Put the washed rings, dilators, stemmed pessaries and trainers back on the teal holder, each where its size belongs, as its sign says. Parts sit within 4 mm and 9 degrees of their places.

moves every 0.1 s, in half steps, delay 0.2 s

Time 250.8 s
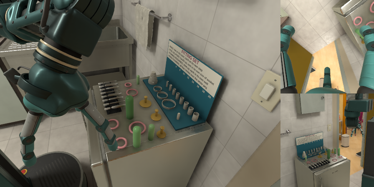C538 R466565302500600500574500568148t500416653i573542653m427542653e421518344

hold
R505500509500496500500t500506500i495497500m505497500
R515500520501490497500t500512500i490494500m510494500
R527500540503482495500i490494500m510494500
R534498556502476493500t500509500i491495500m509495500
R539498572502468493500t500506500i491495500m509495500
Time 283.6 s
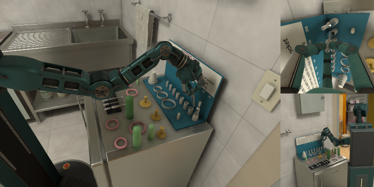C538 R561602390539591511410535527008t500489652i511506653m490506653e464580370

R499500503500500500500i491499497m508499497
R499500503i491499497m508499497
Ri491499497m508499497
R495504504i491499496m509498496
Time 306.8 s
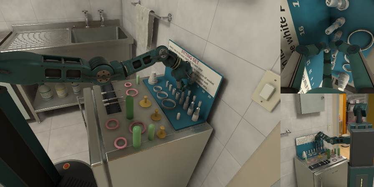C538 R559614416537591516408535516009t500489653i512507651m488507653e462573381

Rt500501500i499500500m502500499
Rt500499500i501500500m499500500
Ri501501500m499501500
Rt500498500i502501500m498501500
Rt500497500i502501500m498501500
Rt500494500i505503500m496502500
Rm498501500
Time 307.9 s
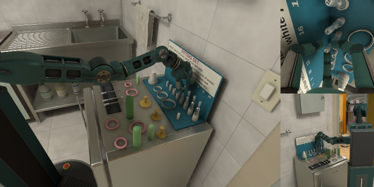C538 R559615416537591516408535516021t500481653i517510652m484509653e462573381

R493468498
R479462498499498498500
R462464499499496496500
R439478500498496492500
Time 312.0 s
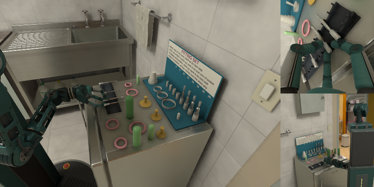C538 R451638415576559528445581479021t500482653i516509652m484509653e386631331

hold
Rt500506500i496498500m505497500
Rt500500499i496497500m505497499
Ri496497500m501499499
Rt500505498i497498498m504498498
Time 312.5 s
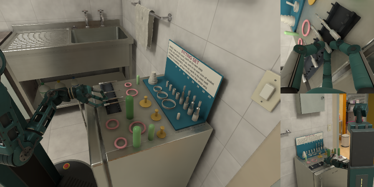C538 R451638415576559528445581479012t500485653i512507653m488507653e386631331

Rt500508498i496498497m505497497
R501498502t500507498m506496497
R500484500t500505498
R500466500i495498498
R505442503m506497497
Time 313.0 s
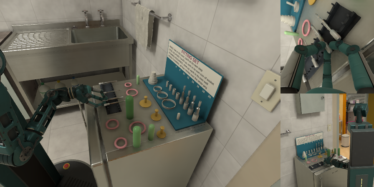C538 R451637415576559528445581479010t500487653i512507652m488507653e386631331

R514426506
R526416509i496498498m506498497
R535416512t500502499i496499498m505498497
R556422512502504506500i496499498m505499498
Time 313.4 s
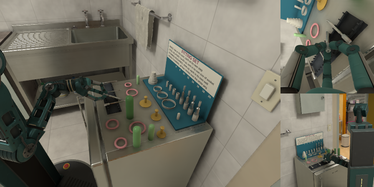C538 R454623416575559528444581479008t500489652i512507652m489506652e387632338

R578434509502508512500i496499498m505499498
R596446505503510516500i495499498m506499498
R606456502503510518500i495499498m506499498
R611464501506510519500i495499498m506499498
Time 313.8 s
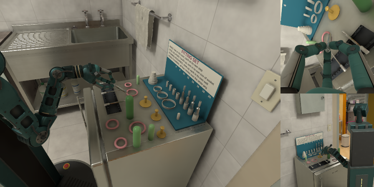C538 R469609418572565526438576483009t500489652i512507652m489506652e395631358

R613470500506510519500i495499498m506499498
R613476498504512520500i495499498m506499497
R613480500504512520500i495499498m506499497
R613484500504512520500i495500498m506499497
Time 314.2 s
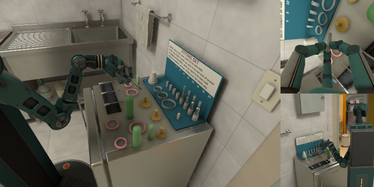C538 R493602418564574523426567491008t500489652i512507652m489506653e415623373

R615486499506512519500i495500498m506499498
R616490501506512519500i495500498m506499498
R616492501504512520500i495499498m506499498
R616498503504512520500i495499498m506499497
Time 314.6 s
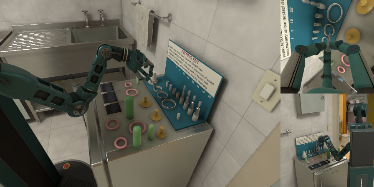C538 R517599418554582520417556499008t500489652i512507652m489506653e435610379

R614502504506512519500i495499498m506499497
R603508507505510517500i495500498m506499497
R590514507504508513500i495500498m506499498
R566518509503506510500i495500498m506499498
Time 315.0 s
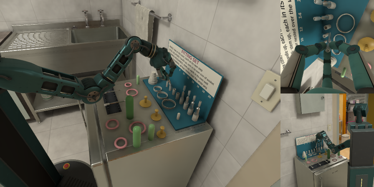C538 R540599419543588519410543507008t500489652i512507652m489506652e452592382

R541518510502504506500i495499498m506499498
R518514509i495499498m506499497
R506508505i495499498m506499497
Ri495499498m506499497
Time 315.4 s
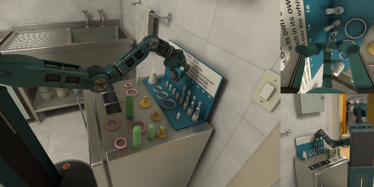C538 R551602420539590519408538510008t500489652i512507652m489506653e458582382

Ri495500498m506499497
Ri495500498m506499497
R499500503i495500498m506499498
R495502504i495499498m506499498
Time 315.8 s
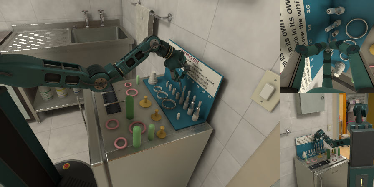C538 R551602420539590519408538510008t500489652i512507652m489506652e458582382

R489510506i495499498m506499498
R483516507i495499498m506499497
R482516508i495499498m506499497
R487516506i495499498m506499497
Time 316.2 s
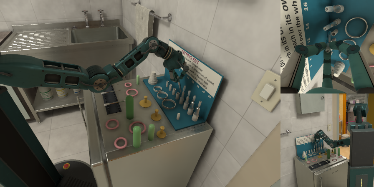C538 R549604421539590519408538510008t500489652i512507652m489506653e456584383

R495520506i495499498m506499497
R504520505i495500498m506499498
R511518507i495499498m506499498
R518510509i495500498m506499498
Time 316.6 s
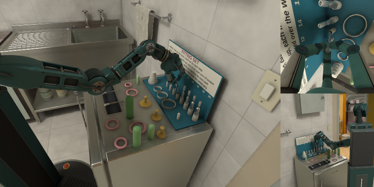C538 R547608423539590519408538510008t500489652i512507652m489506652e455587383

R523504512i495500498m506499497
R524506511i496500498m506499497
R525512513i496500499m506499497
R523518512i496500499m506499498
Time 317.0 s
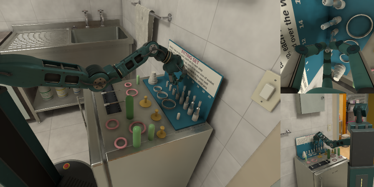C538 R552610425539590519408538510009t500489652i512507652m489506652e457581384

R516524510i496500499m506499498
R508520506i496500499m506499498
R503512501i496500499m506499497
Ri496500499m506499497
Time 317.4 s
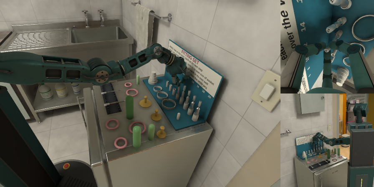C538 R555614427539590519408538510009t500488652i512507652m489506653e459576385

Ri496500499m506499497
Ri496500499m506499498
Rt500501500i498500500m503499499
Rt500501500i499500500m501500500
Rt500499500i501500500m499500500
Rt500498500i502501500m499501500
Rt500497499i503501500m498501499
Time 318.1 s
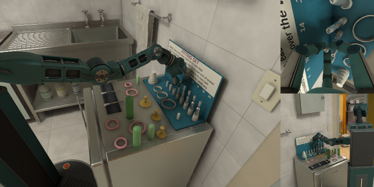C538 R555614427540590519408538510010t500488653i512507652m489507653e459576385

Ri503502500m498501499
Rt500496500i504502500m496502500
Rt500496500i502501500
hold
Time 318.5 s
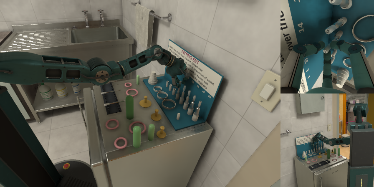C538 R555615427539590519408538510015t500485652i515509652m487508652e459576385

Ri500500501
R500492500
R495476497
R483464499
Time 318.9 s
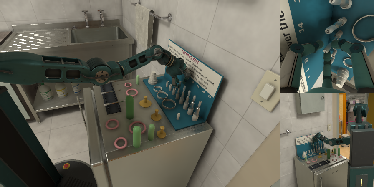C538 R555615427539590519408538510021t500481652i516510652m484509653e459576385

R459468504499498498500
R432484511499496496500
R407500519496494493500
R392510523495494491500
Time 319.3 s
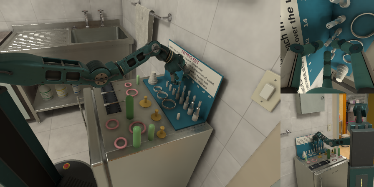C538 R549609427540589519409539510021t500481652i516509653m484509653e454585385

R386516525495494491500
R388518525498494492500
R388518525497492490500
R387516527494492489500
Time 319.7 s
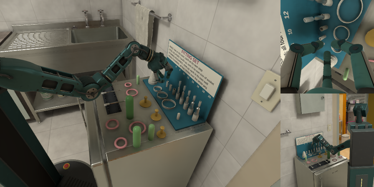C538 R527611432545587519411545505021t500481652i516509653m484509653e439603386

R387516527494492489500
R387514527494492489500
R387514527494490489500
R387514527496490489500
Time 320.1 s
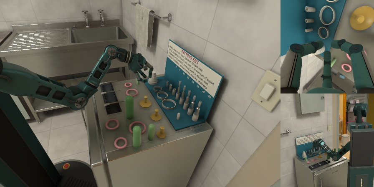C538 R504614437551584519415553498021t500481652i516509653m484509653e422615385

R389516528496490487500
R389518528494490487500
R389520527494492489500
R388522525496492489500
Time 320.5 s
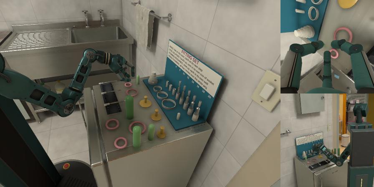C538 R477617443558578521422561489021t500481652i516509653m484509653e407622382

R390524524496492489500
R391526526494492489500
R393530525495492491500
R399536525496492493500
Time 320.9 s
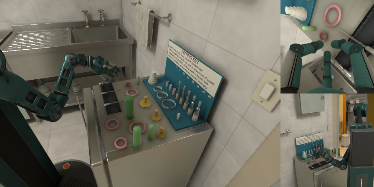C538 R457621448563574522427567484021t500481652i516509653m484509653e395626378

R409538522498494492500
R429536520498496494500
R453532517499496496500
R474524512497496499500
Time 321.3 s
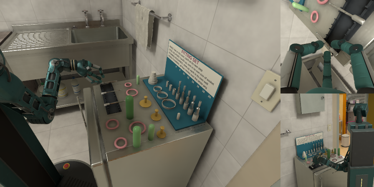C538 R436628453567570523433571479021t500481652i516509653m484509653e387627375

R491514505
R498504501500500500500
hold
hold
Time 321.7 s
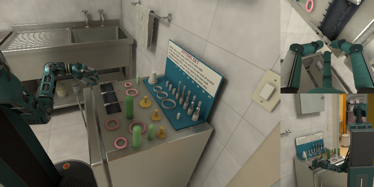C538 R432632455568570524434572477021t500481652i516509653m484509653e386627375

R512510505499500503500
R523520507
R530526509499500503500
R528524508499498504500
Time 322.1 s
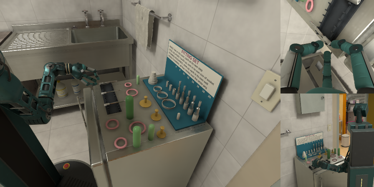C538 R433634456567570523434571477021t500481652i516509653m484509653e387627376

R516514505
hold
hold
hold
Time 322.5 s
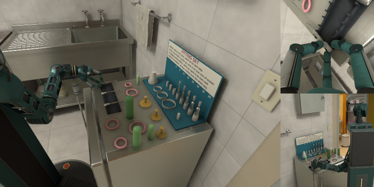C538 R437638457566572523432570476021t500481652i516509653m484509653e389627376

Rt500504500i496497500m505497500
hold
Rt500504501i495497500m505497500
Rt500504501i495497500m505497500
Rt500501500i498499499m502499499
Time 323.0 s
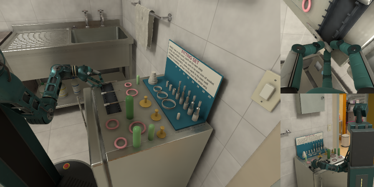C538 R437638457566572523432570476014t500485652i513508653m488507653e389627376

Rt500503498i495497497m505497497
R500492500
R500474500
R503450501t500502499
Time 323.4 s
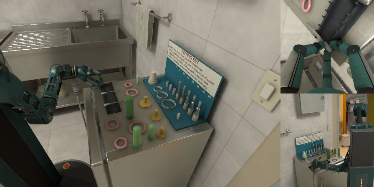C538 R437637457566572523432570476012t500486652i513507653m488507653e388627376

R509430503
R521420506
R533418511
R534436508
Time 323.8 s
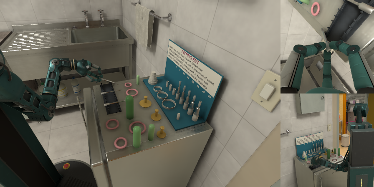C538 R439624458566572524432570476010t500488651i512507653m489506653e389625381

R520466504
hold
R499500498
hold
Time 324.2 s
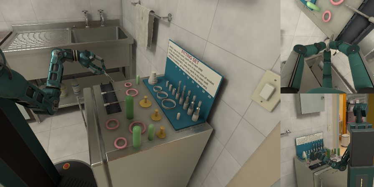C538 R444615459565572523432570476010t500488651i512507652m489506653e391622386

R500500500
R510492499m505497498
R524484497501502502500
R545478490501502504500
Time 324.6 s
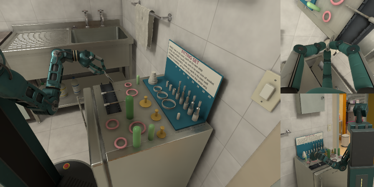C538 R445615459566572523432570476010t500488651i512507652m489506653e391622386

R566476483502504506500
R586478475504504507500m504498498
R599482469505506509500
R605484467505508509500
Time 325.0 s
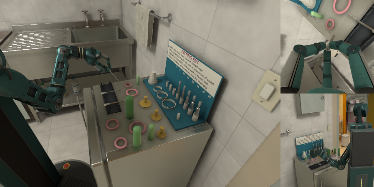C538 R458611456563574523429567479010t500488652i512507652m489506653e398621388

R605484467506508511500
R605486467504508513500
R607486466504510513500
R607486466506510513500m505497497
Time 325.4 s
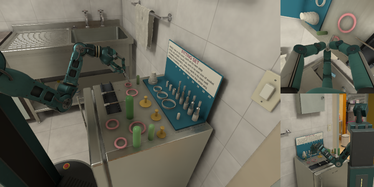C538 R483607448557579522421560486010t500488652i512507652m489506653e411617389

R605486467506510513500
R606484464506510513500
R606484464506510513500
R605484467506508513500
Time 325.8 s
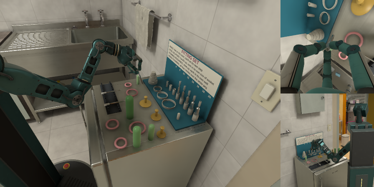C538 R502605442551583521416553493009t500488651i512507652m489506652e426610390

R605484467506508513500
R607486466506508511500
R605488467505508509500
R598492471504506507500
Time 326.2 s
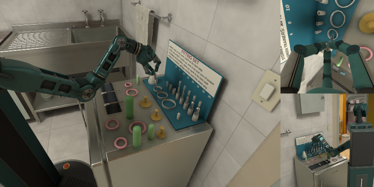C538 R525602435544587521411545501009t500488651i512507652m489506652e442598389

R589494476504506507500
R569500487
R549506497503502501500
R528508502
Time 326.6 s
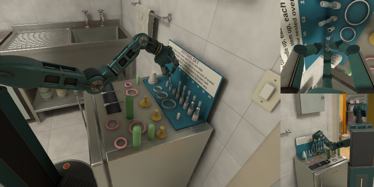C538 R543601430540589522408540506009t500488651i512507652m489506652e454585386

hold
hold
hold
R496510499
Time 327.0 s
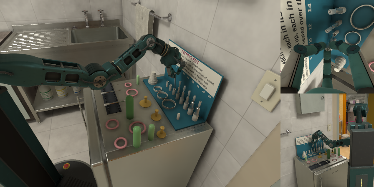C538 R547602430540589522408540506009t500488651i512507652m489506652e455582386

R496518501
R499524504
R505520509
R513514515
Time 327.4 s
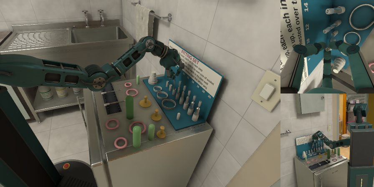C538 R547605430540589522408540506009t500488651i512507652m489506652e455584386

R517504520
R520506523
R517514522
R514524517t500501499
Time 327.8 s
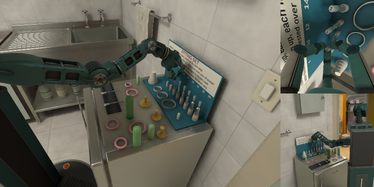C538 R550608434540589522408540506010t500487652i512507652m489506652e456579388

R507528508
R503518503
hold
R500500500
